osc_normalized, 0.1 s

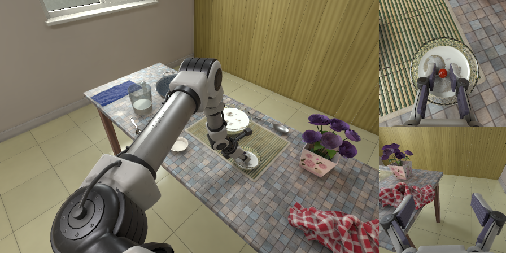R 566 -303 228, 89 44 -13, 44 -90 2, 96. L 643 429 53, 65 -16 -74, -23 -97 1, 25. Camera 104 69 768, 42 62 -67, 82 -57 0

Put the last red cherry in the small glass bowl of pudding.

[0.000, 0.000, 0.000, 0.000, 0.000, 0.000, -1.00, -0.002, 0.000, 0.010, 0.000, 0.000, 0.000, 0.47]
